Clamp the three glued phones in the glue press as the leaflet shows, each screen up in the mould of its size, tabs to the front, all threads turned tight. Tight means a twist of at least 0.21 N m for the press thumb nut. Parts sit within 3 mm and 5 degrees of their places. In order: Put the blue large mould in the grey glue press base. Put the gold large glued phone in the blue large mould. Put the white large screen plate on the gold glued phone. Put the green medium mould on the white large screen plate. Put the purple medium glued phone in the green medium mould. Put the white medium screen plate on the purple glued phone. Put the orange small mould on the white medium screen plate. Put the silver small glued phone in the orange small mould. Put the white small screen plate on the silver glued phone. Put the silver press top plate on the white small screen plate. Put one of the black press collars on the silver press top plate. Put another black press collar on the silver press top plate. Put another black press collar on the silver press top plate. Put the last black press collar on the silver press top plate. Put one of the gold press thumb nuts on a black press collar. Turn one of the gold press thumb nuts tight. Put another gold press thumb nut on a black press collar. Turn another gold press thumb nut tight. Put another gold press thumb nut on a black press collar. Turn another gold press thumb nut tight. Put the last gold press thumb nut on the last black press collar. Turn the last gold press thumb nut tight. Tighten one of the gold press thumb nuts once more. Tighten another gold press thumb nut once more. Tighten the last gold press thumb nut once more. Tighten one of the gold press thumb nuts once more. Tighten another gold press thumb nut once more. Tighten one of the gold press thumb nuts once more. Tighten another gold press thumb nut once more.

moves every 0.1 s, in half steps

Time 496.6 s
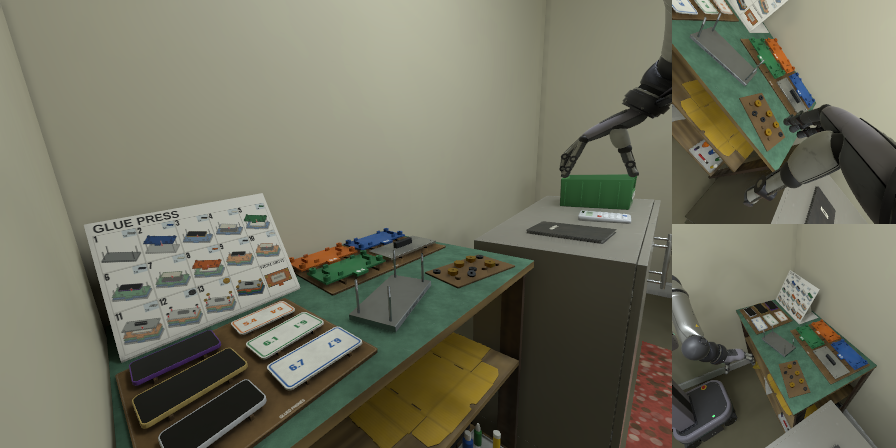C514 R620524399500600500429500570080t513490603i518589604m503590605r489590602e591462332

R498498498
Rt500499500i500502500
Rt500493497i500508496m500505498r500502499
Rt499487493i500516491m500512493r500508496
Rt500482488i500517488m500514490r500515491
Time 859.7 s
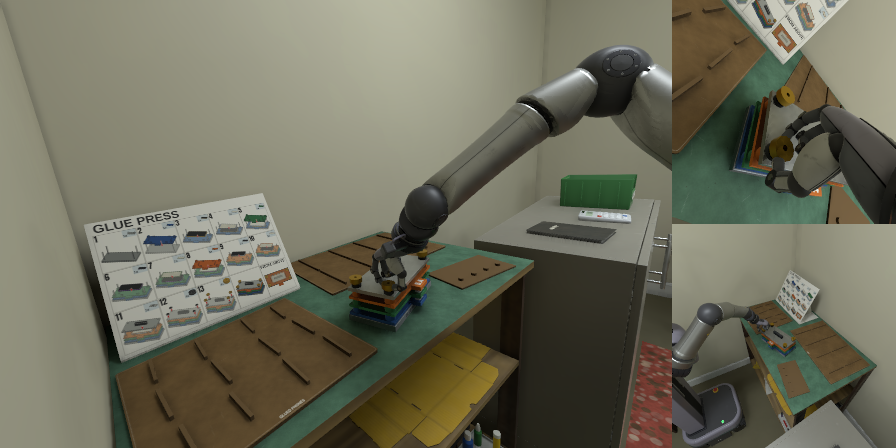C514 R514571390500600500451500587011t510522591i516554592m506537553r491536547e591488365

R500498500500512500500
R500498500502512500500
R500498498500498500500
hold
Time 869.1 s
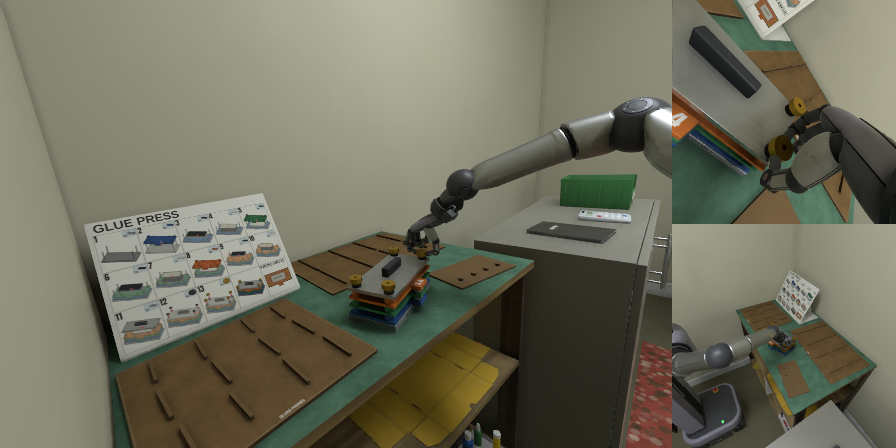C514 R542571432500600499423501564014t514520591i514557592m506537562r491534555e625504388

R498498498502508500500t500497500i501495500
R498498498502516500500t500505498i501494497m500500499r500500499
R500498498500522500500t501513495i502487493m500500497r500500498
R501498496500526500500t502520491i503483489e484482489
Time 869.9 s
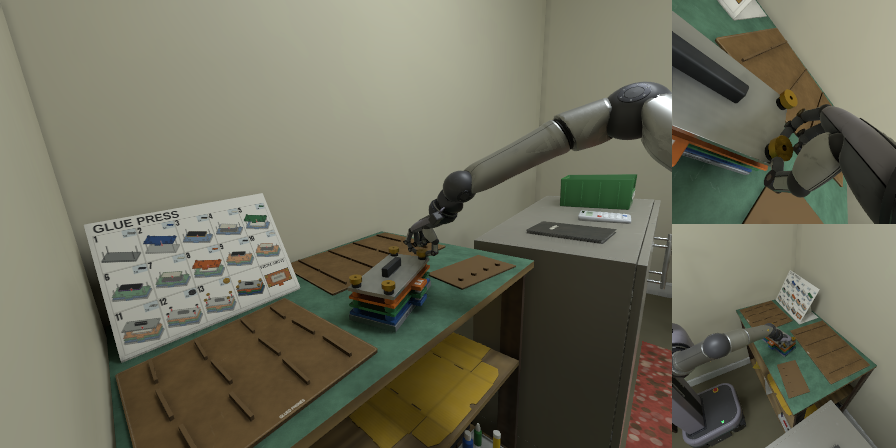C514 R542571432500600500443500582012t510522591i517556592m506537557r491534552e620498385

R500498498500530500500
R502498500500528500500t509521489m500500498r500500498
R500498498500500500500m500500498r500501498
hold
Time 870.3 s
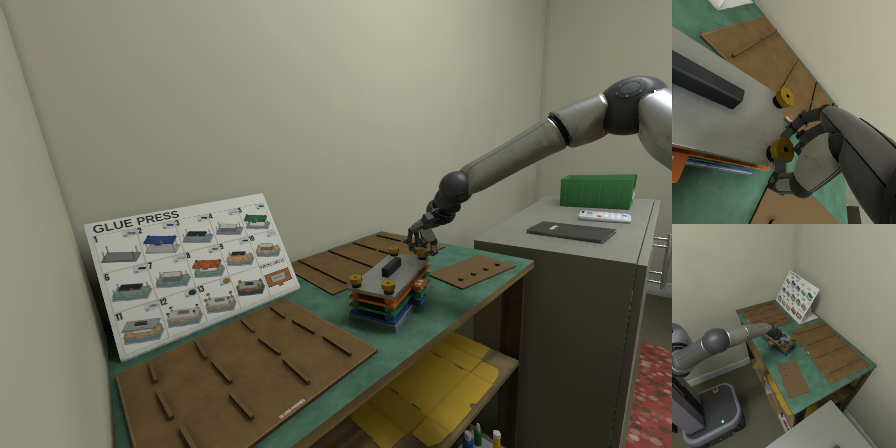C514 R542571431499600500450500587012t507522591i516556592m506537554r491534549e617496383

Rt512521489m500501498r500501498
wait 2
Rt511521490r500501499
Rt506510496i501489495
Rt500499500i500500501r500500501
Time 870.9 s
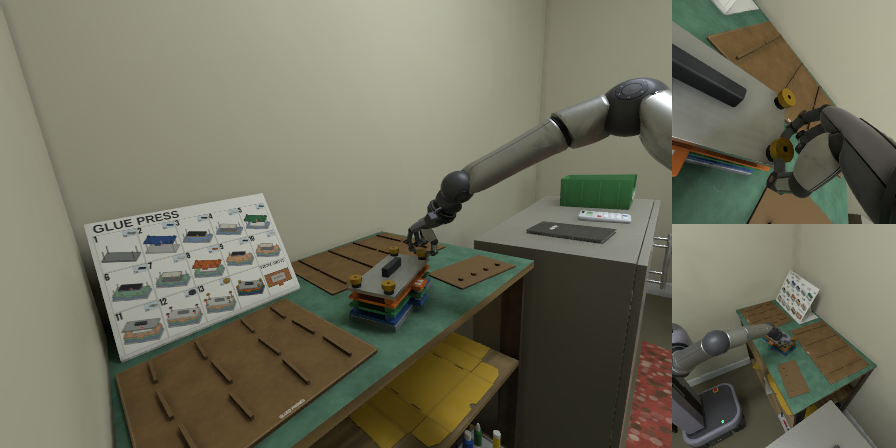C514 R542571432499600500447500585012t508522591i516556592m506538553r491536547e618496383

Rt500498500i500502500r500499501
R500500498t499497500i499503500
Rt499496500i499504499
Rt501496499i499505499m500499503r500499502
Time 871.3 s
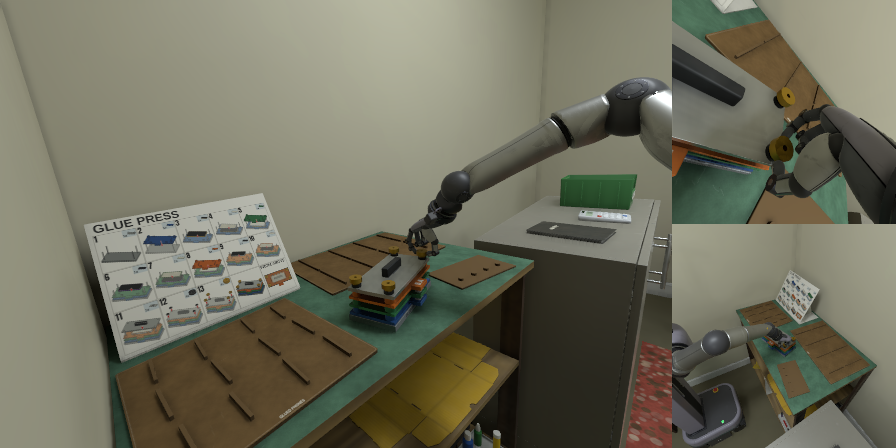C514 R542571432499600500448500586016t508519591i516558593m506538553r491535548e618496383

R498498498t504498499i499503499m500499506r500499504
Rt505499500i499502500m500498506r500499505
Rt504500500i499500500m500500506r500500505
Ri499500500
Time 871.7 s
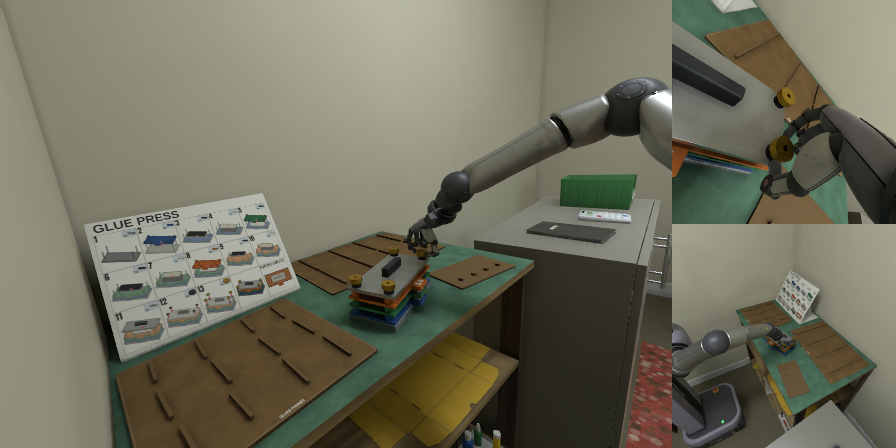C514 R542571432499600500448500586020t512516591i515562592m506536559r491534553e618496383

R498486498m500500503
R498468498
R484456509500484500500t501500500
R463458526500458500500
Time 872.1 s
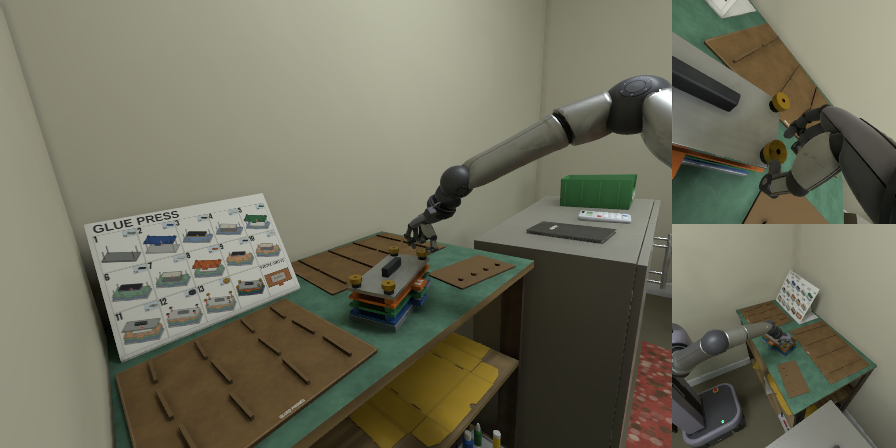C514 R542568432499600500448500585020t513517590i514562592m506536562r491534555e619496383

R441470542500434498500
R427484554502420498500
R436504549502426500500
R453526536502444500500
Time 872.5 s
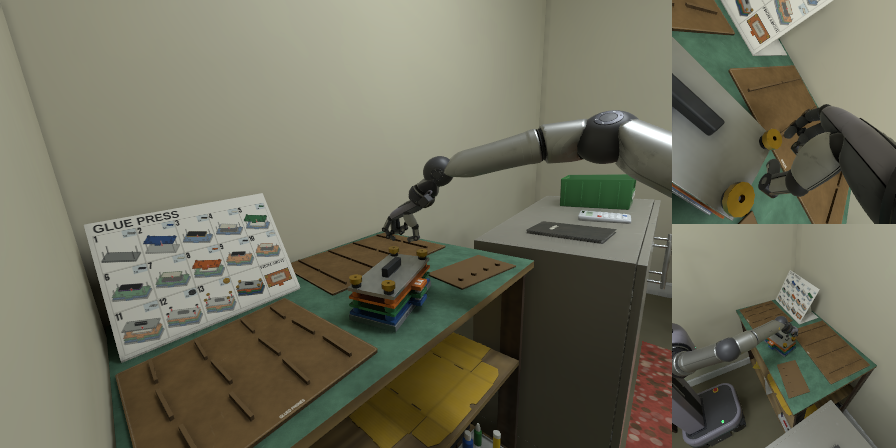C514 R530563440501600499416501555020t514516590i514562592m506536562r491534555e613510390

R474536520502466500500
R488538508
R496528501
hold
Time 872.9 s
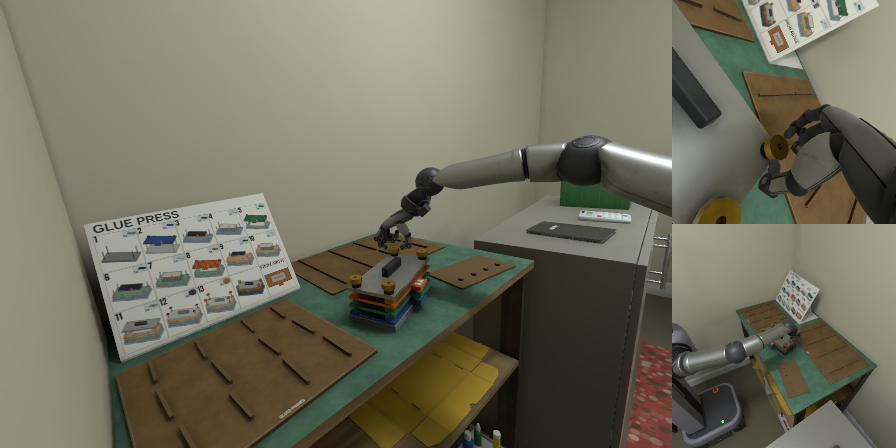C514 R527569443501600500409501542020t514516590i514562592m506536562r491534555e609518393

R500504498
hold
hold
Rt500501500i500499500
R499496494t500505500i500495500
